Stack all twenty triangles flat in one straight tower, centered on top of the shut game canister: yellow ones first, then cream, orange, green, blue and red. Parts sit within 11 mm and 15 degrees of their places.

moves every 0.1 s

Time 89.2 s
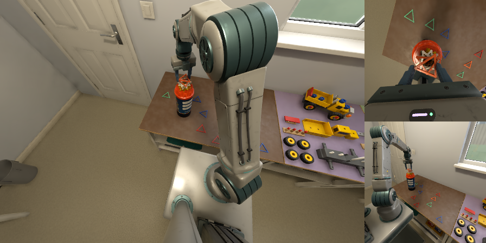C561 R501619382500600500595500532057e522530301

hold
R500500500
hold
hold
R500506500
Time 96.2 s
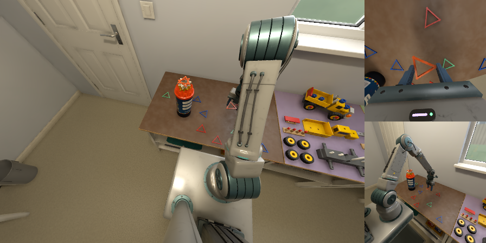C561 R581663368500600501584500446057e548541321

R466458506499492500500
R465459507500492500500
R464460507500492500500
R463461507500492500500
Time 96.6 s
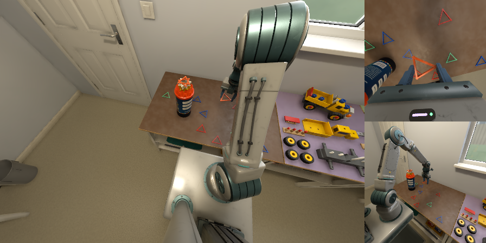C561 R566645371501600500590500457057e539532310

R461463507500492500500
R460464507500492501500
R459465507499491501500
R458467508499491500500
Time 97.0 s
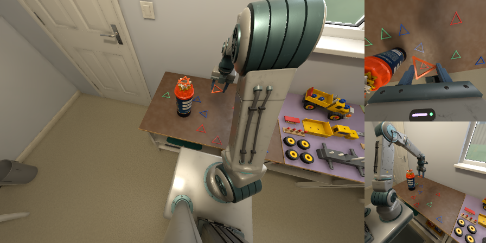C561 R549630374500600500595500468057e534527300

R456469508500492500500
R454472508500492500500
R453475509500492500500e486500495
R451480510500492500500e484503499
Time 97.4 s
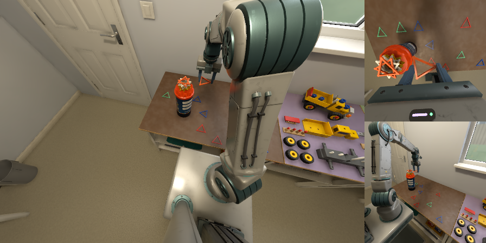C561 R529618378501600500598499480057e530526296

R449487510500492500500e483505503
R449493509500492501500
R457500508500493501500
R468505506500494500500
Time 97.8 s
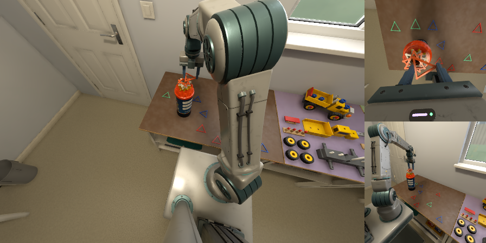C561 R510616381500600500600500491057e523529299

R480506504
R489504502
R496502501
R499501500
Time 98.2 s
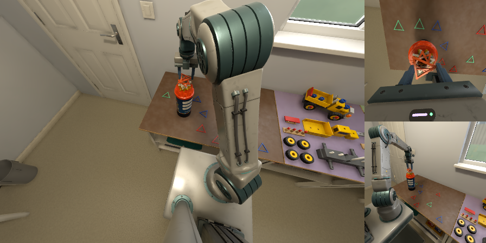C561 R505618382500600500600500492057e520530300

hold
hold
hold
R500506500
R500512500
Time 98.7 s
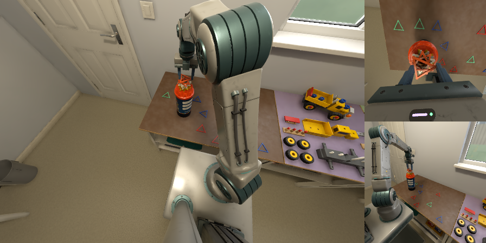C561 R505620382500600500600500492057e520531301

R500512500
R501507500500499500517
R501503500
hold
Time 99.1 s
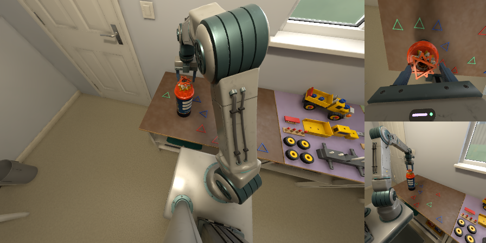C561 R505622382501600500600499493074e520531302

hold
hold
hold
hold
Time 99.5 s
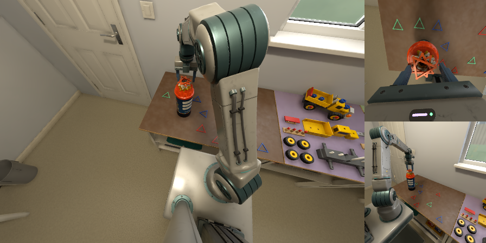C561 R505622382500600500600499493074e520531302

R500492500
R500485502501500501500
R500485515502496501500
R500490529504490500500
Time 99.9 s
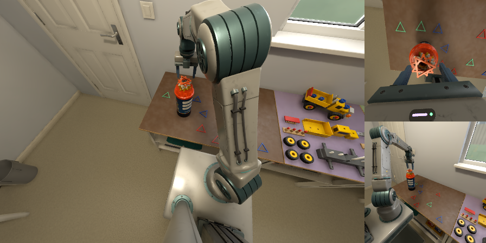C561 R505617387500600502600500497074e520531302

R499495541506486500500
R499496547507484500500
R500497549507484501500
R499502549507483502500
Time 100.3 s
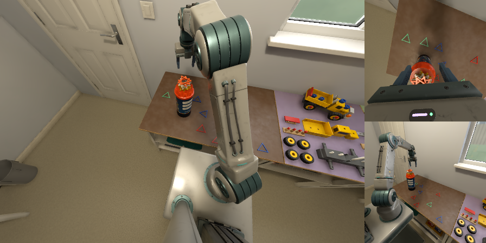C561 R505616404498599510598500517074e520538313

R499508548507483502500
R498515546507483502500
R498523542507483503500
R498531536507483503500
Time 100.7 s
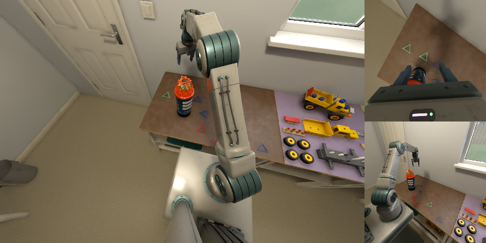C561 R504623425490598519590500544074e523550326

R498537527507483504500e507522520
R497542520507483504500
R498545512507483505500
R498546506506483505500
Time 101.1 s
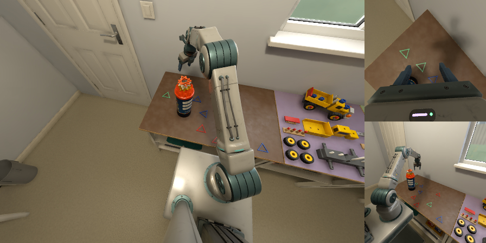C561 R503641432479595524576500565074e527559334

R498546501505483505500
R497547498505483505500
R498546494505484506500
R498546491505484506500
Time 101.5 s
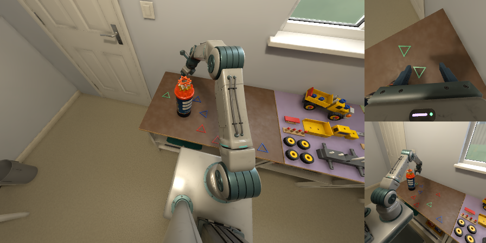C561 R502659431468592524560500580074e536565340

R498545489504483506500
R498545489503483506500
R498544487503483507500
R498543486503483507500
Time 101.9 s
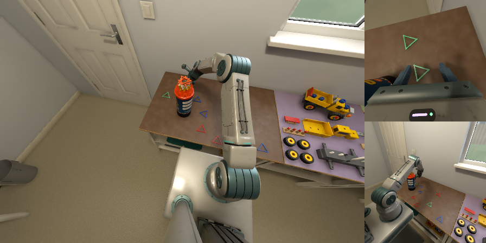C561 R501680426452586518536500593074e547577346

R498536487502486506500
R499527490501489505500
R499516493501493503500
R500509496
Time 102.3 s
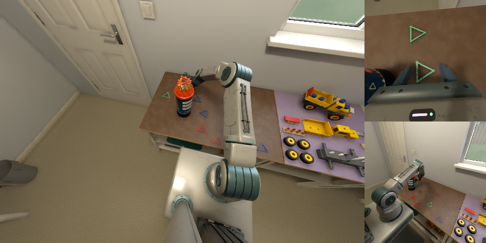C561 R501691422445583512522500598074e555588349

R500504498500499500500e497502501
hold
R500500500
hold
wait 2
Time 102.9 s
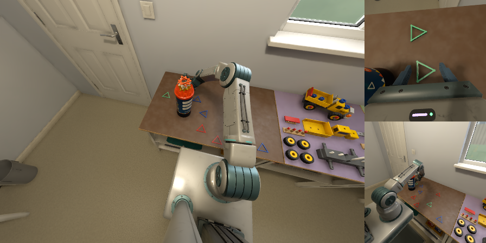C561 R501691422445583512522500598074e554588349

R500511500500501500500
R501521499500503500500
R501521499
R500511500
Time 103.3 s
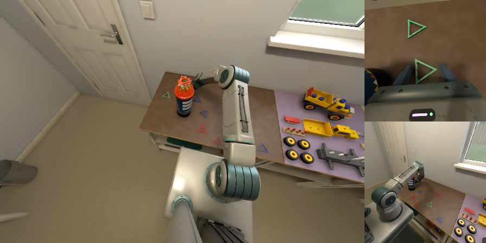C561 R501698421446583513524500597074e555592350

R500504500
hold
hold
R500500500500500500477
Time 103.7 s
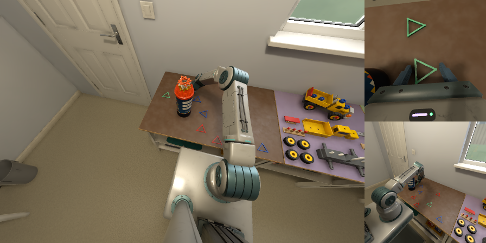C561 R501699422446583513524500597074e554593350

R500500500
hold
hold
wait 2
R500490500500500500490
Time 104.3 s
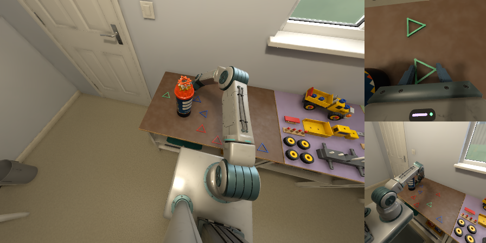C561 R501699422446583513524500597057e554593350

R500479501500501500500
R500468505500503500500
R500462510500506500500
R500453515500508500500
